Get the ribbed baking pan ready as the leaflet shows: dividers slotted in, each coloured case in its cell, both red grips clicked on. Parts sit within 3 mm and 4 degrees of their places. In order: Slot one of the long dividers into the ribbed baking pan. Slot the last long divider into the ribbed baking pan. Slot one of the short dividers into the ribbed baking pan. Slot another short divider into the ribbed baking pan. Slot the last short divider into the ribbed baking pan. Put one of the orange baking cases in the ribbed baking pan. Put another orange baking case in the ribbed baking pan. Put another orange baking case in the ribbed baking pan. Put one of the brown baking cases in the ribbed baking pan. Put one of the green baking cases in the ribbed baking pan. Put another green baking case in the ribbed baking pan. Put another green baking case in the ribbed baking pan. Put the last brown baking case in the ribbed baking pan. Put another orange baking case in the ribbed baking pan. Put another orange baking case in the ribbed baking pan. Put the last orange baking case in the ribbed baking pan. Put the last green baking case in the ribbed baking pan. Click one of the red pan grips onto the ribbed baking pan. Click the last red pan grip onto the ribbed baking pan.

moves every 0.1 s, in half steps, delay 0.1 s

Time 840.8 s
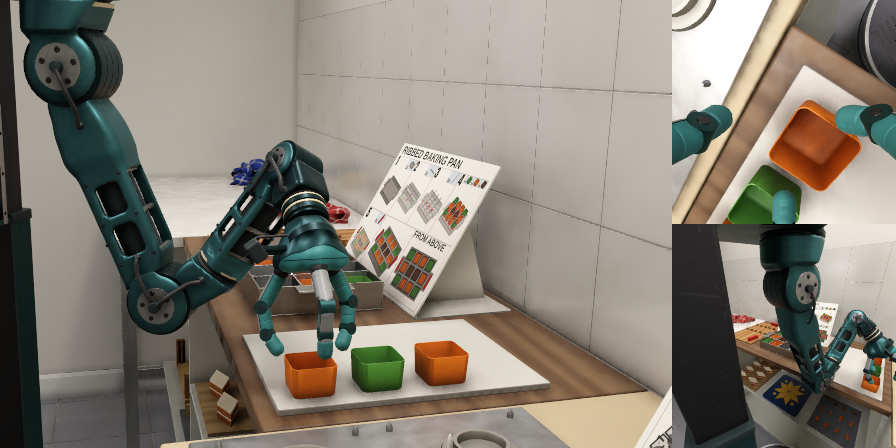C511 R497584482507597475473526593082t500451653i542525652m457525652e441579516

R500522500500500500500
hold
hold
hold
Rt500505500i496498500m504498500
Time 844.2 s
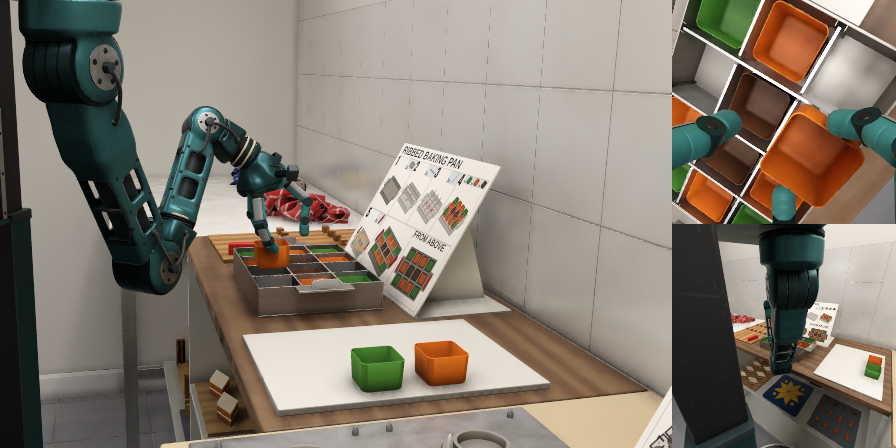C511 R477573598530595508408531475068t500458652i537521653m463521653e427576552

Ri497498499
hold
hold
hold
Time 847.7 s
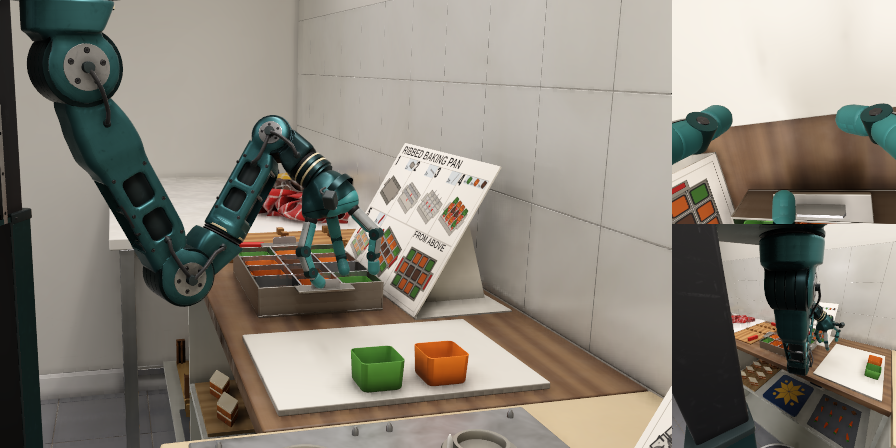C511 R511576544524596486418528550082t500451652i543525652m457525653e447574537

R576500386500552500500
R576500386500550500500
R577500385500550500500
R574500386500550500500
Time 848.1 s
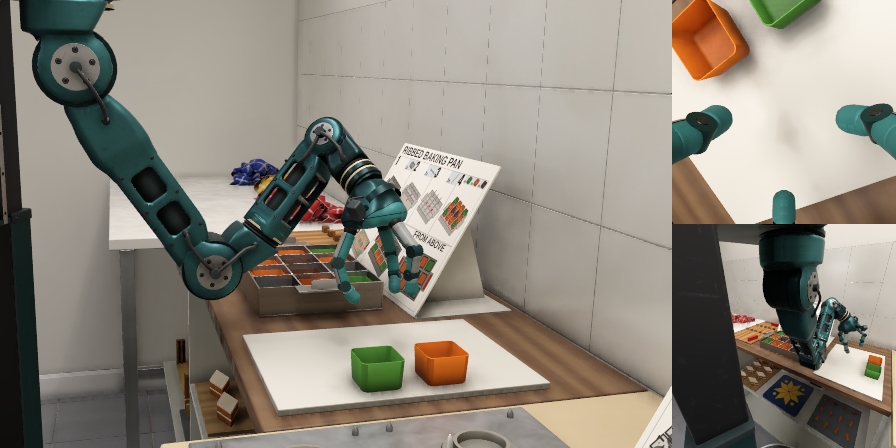C511 R526576520516596479441526576082t500451652i543525652m457525653e461568531

R571504393500548500500
R560506408500540500500
R546508431499532497500
R528508460499520497500
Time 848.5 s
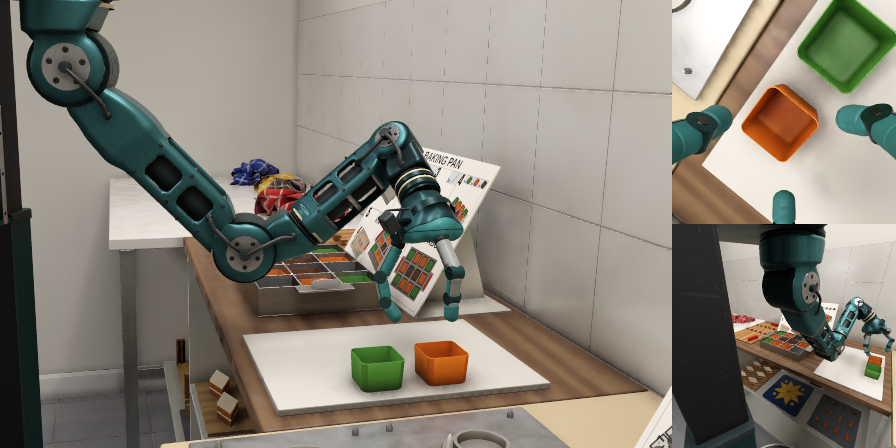C511 R538577500508597476465525590082t500451652i543525652m457525653e471560524

R513504484
hold
hold
hold
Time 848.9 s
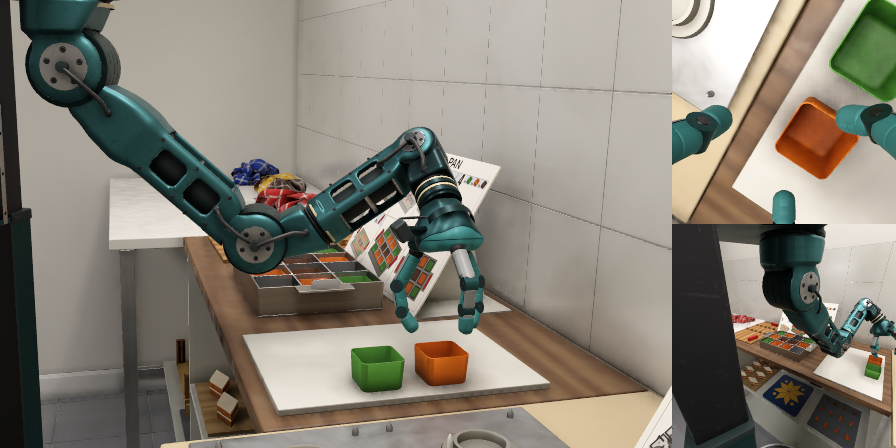C511 R541578495507597475474526593082t500451652i543525652m457525653e474557522

hold
R500522500
R497542501500498500500
R497550501
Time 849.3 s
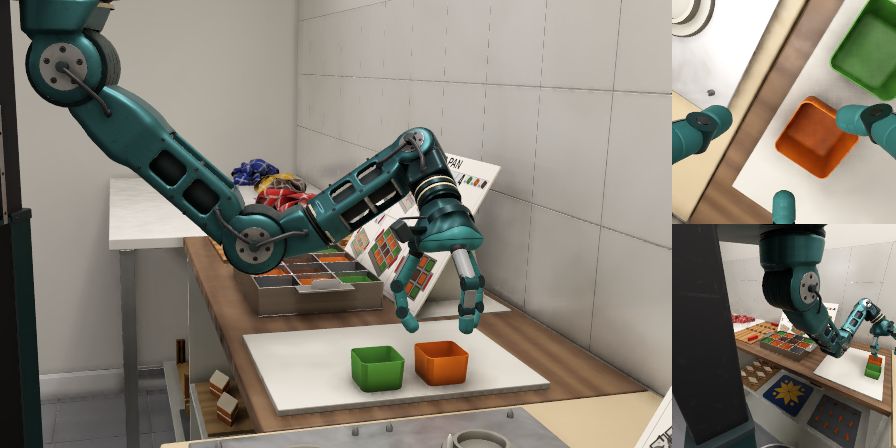C511 R541580495507597475473526593082t500451652i543525652m457525653e473559522

R500538500
R500522500
hold
hold
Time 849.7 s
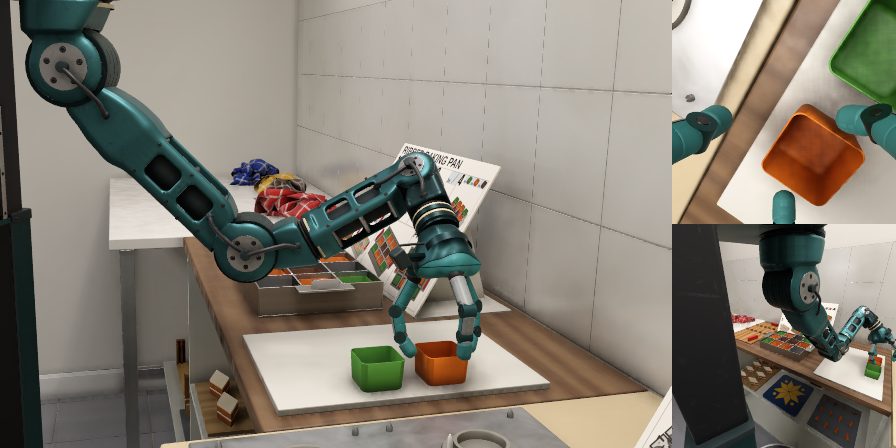C511 R541587495507597475473526593082t500451652i543525652m457525653e471561522

R500500500
Rt500503500i498499500m502499500
Rt500505500i496498500m504497500
hold
Rt500504500i496498500m504497500
Rt500502500
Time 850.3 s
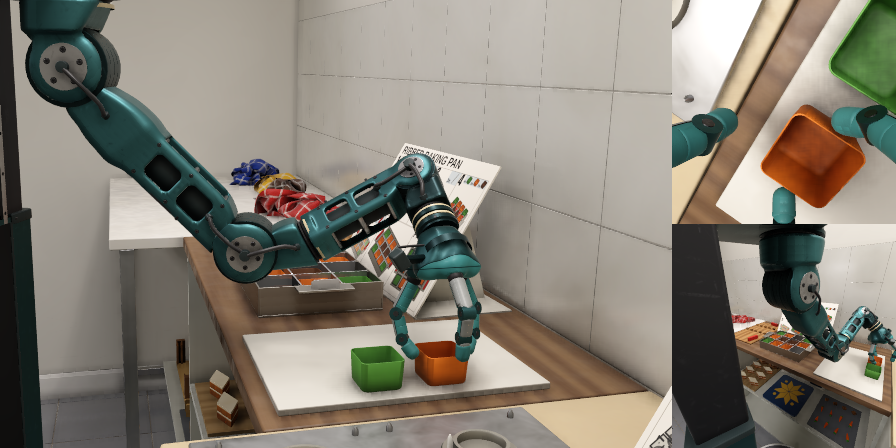C511 R541587495508597475473526593074t500455652i540523652m461523653e471561522

Rt500507499i492495498m508495498
R500494500t500501500i498499500m502499500
R499470502t500505499i493496499m508496498
R498442510500496500500t500498501i500500501m500500501
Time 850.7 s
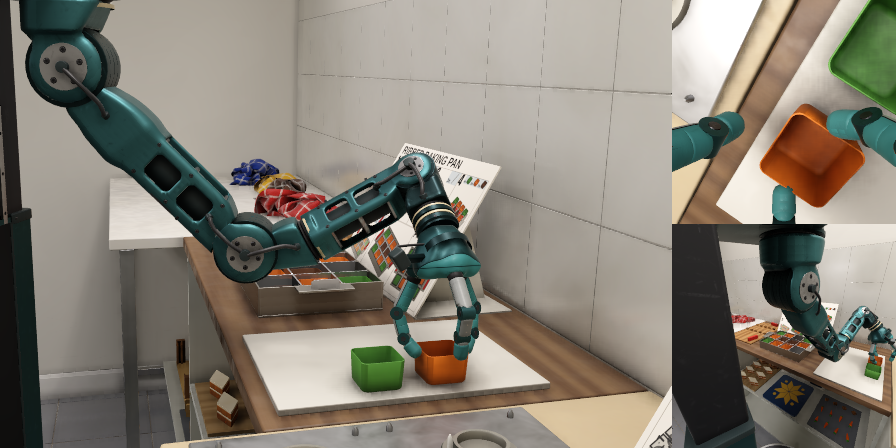C511 R541585495508597475473526593066t500460652i537521652m464521652e472560522

R488430545500482500500
R476434583500466500500
R467456616497454501500i499499500
R464476628497450501500m500500499
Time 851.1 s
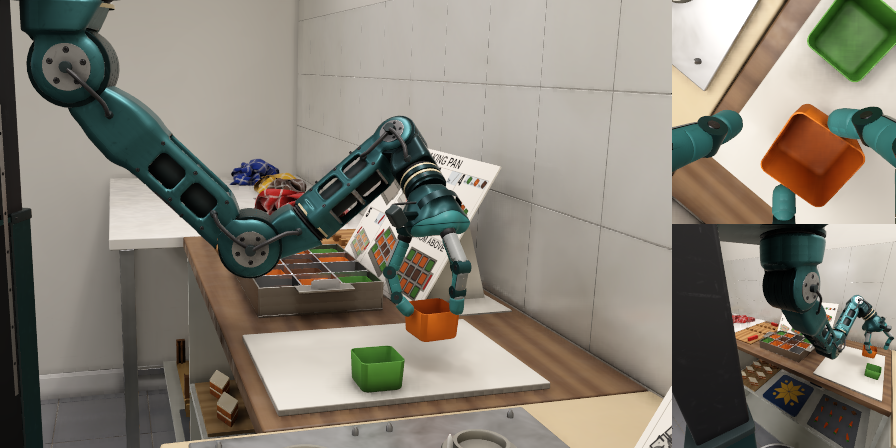C511 R537572510513596477454527585069t500458653i538522653m463522653e470561529

R461492633498448499500i498499500m501500499
R464498632500448500500
R464502632500446500500
R464500632500446500500
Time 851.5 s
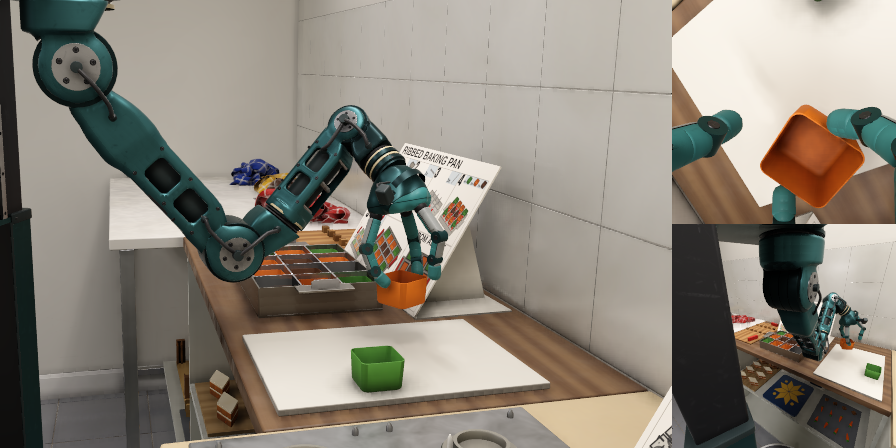C511 R530571538521596482426528561069t500458653i537521653m463522652e461566540

R464502632501446498500
R464500632501448498500i498499499m502499500
R464500632501448498500
R464500632501446498500
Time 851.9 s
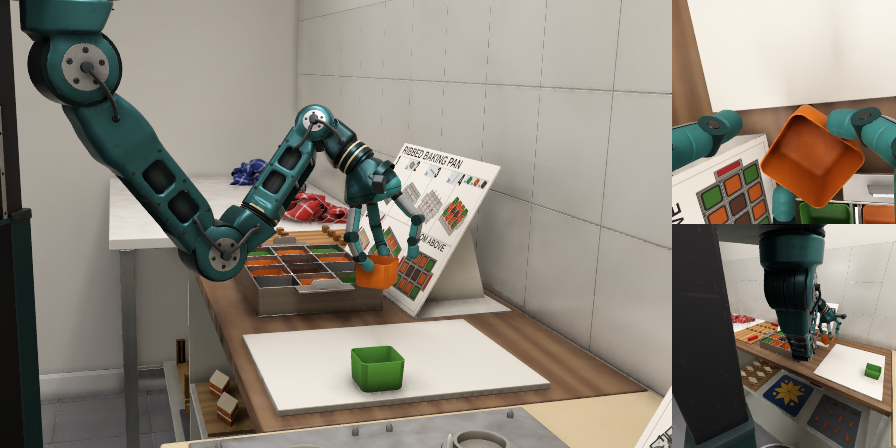C511 R524571562527596489411529534068t500458653i537521653m463522652e455567546

R464500632501446498500
R465502631500446500500
R466502629503448499500
R468506619503452499500m503499500
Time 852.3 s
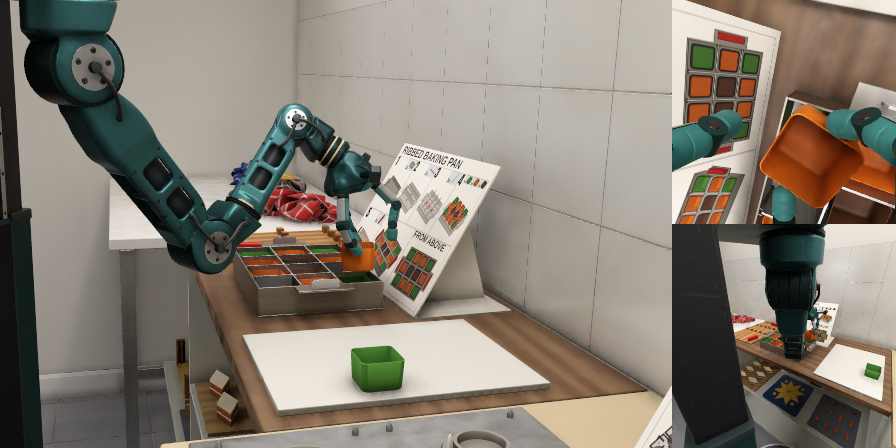C511 R516571593530595501405530493068t500458653i537521652m463522653e448567556

R476508594503462499500
R484510565502474501500
R493508532502486501500m503498499
R498504510
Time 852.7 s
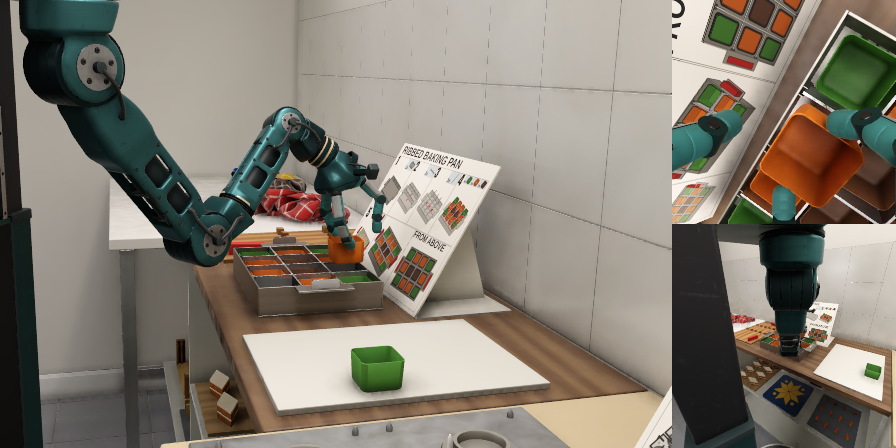C511 R512573608529595508408530474068t500458653i537521652m463521653e446565560

R500500500
hold
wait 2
R500508500500498500500
R501516503i497498500m502499500
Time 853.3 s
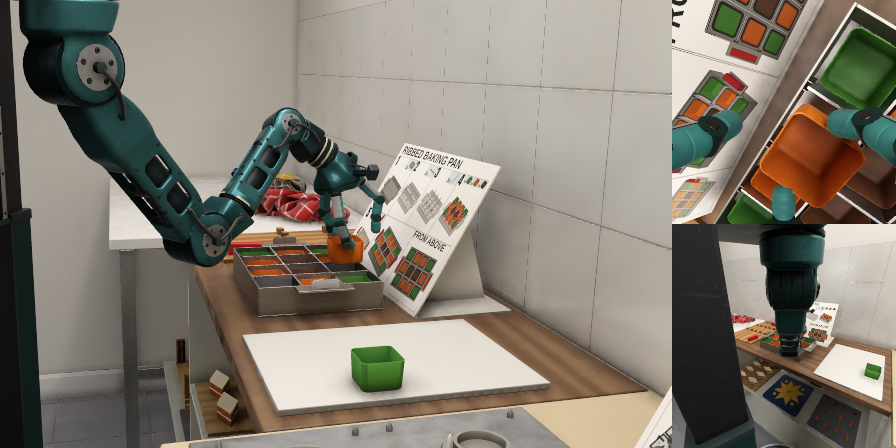C511 R512573608529595509408531474068t500458653i537521652m464521652e446566559

R502526501
R500530500
R500536500
R498534499
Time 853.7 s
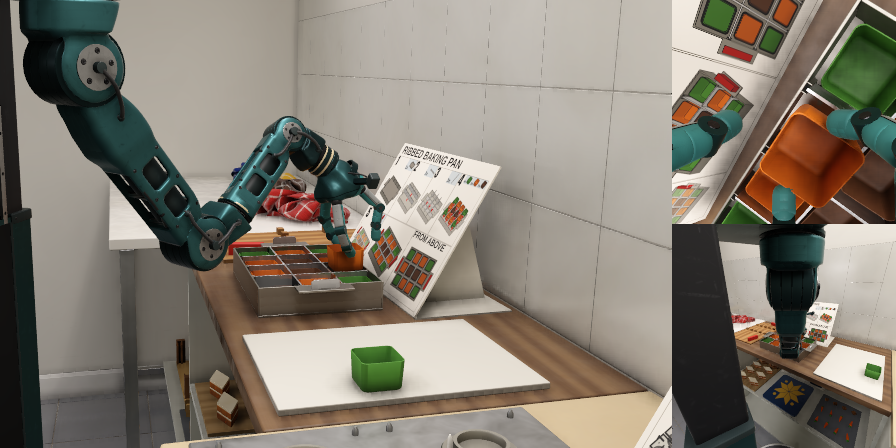C511 R512578609529595509409531473068t500458653i537521653m463521653e445567558

R500522500501498498500
hold
hold
hold
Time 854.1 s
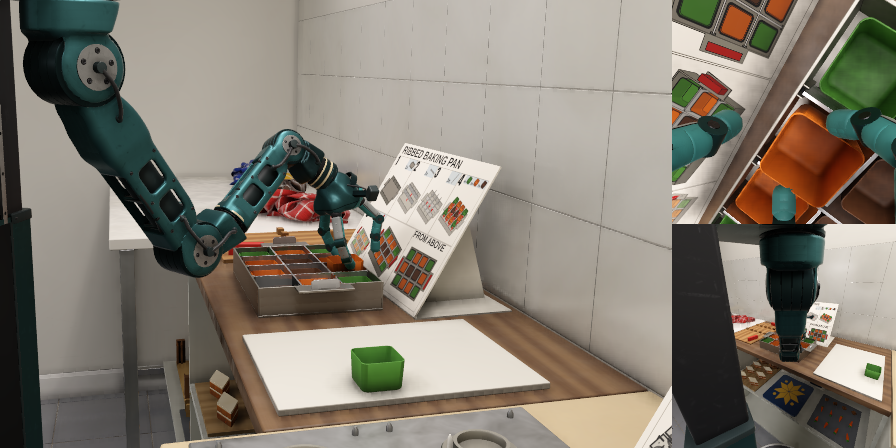C511 R512583609530595509409531472068t500458653i537521653m463521653e443569556

hold
Rt500494500i502501500m497501500
Rt500493500i505503500m495503500
Rt500494500i506503500m494503500
hold
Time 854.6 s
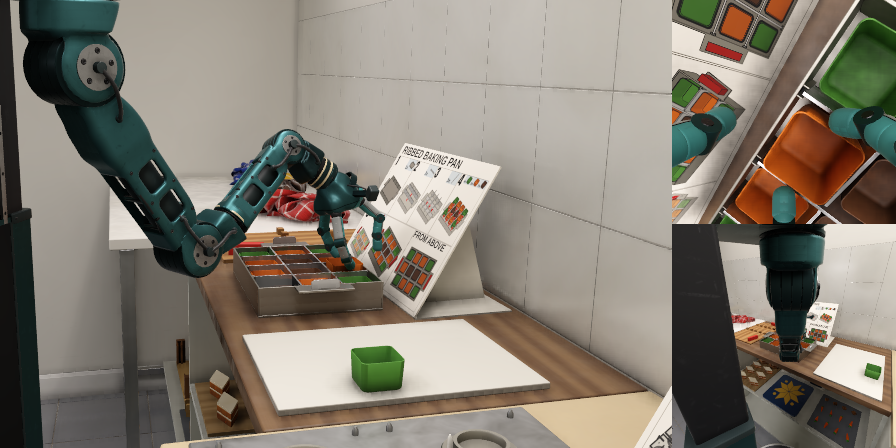C511 R512583609530595509409531472078t500452653i540523653m459524653e443569556

hold
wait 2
R500498500
R500494500
R500492500
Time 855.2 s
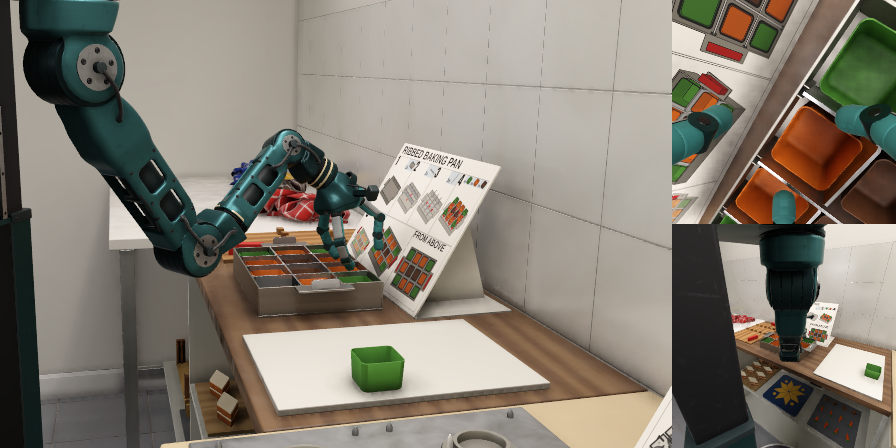C511 R512582609530595509409531472082t500451653i542525653m457525653e443569556

R500484489500504500500
R501472472500510500500
R504468443499522502500
R507476405499536502500
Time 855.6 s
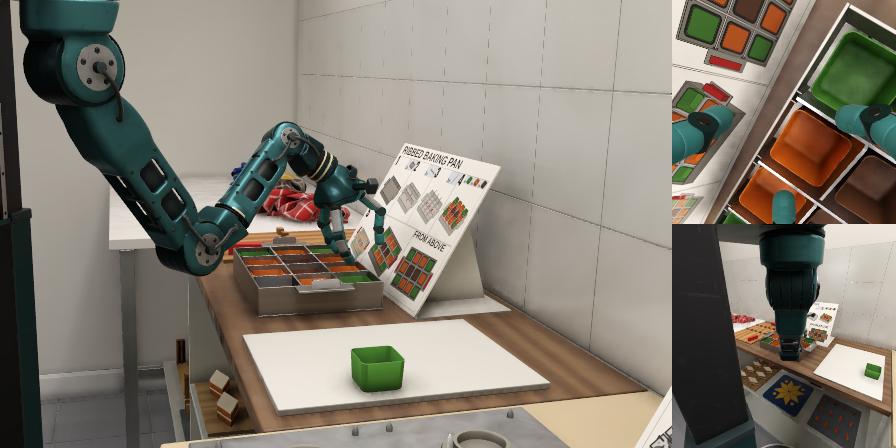C511 R512577603530595507407531479082t500451653i542525653m457525653e444568556

R508488378499548502500
R508496367499552502500
R509498365499552502500
R511500366499552502500
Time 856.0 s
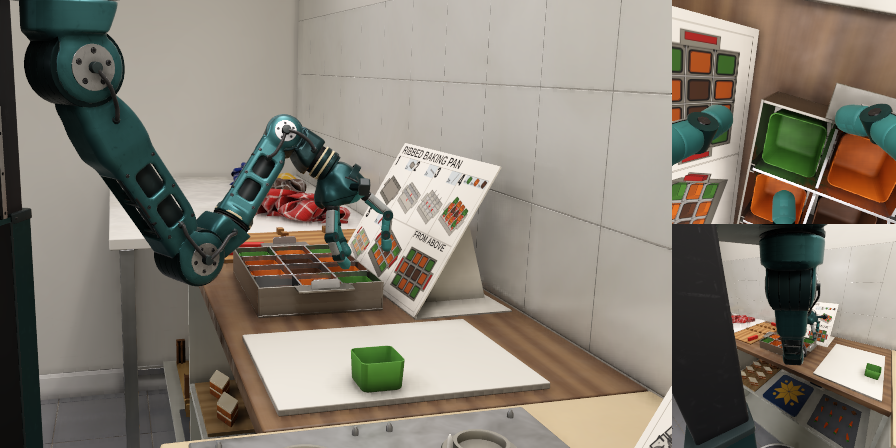C511 R514576577530595497405530512082t500451653i543525653m457525653e445572548

R511502366499552502500
R511500366499552502500
R509500365499552502500
R509500365498552504500
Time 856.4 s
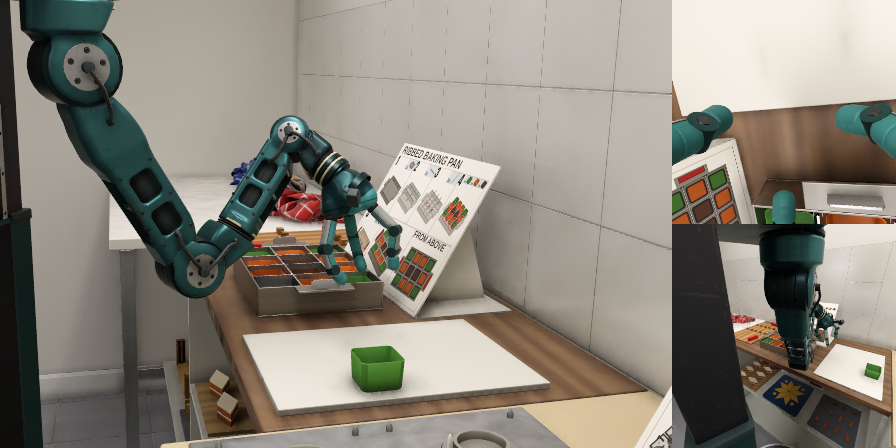C511 R515576552526596489414529542082t500451653i543525653m457525653e446573542

R511500366499552502500
R511500366499552502500
R511500366499552502500
R511500366499550502500
